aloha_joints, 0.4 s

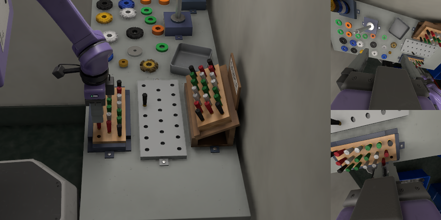R joints 160 5 9 137 -11 -30 35, 355 -208 88, 0 -1 -100, -6 -100 1, 18. L joints 140 2 21 53 19 -107 50, 602 159 338, 0 0 -100, 0 -100 0, 94. Torso joints 688. Base. Camera 377 -1230 1082, 11 71 -69, 99 -12 3
[2.435, 0.030, 0.374, 0.932, 0.338, -1.876, 0.878, 1.00, 2.797, 0.082, 0.164, 2.383, -0.194, -0.522, 0.613, 0.19, 0.688, 0.000, 0.000, 0.000]

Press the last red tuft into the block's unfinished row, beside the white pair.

[2.420, 0.024, 0.374, 0.910, 0.343, -1.888, 0.882, 1.00, 2.723, 0.072, 0.134, 2.371, -0.231, -0.449, 0.584, 0.19, 0.688, 0.000, 0.000, 0.000]
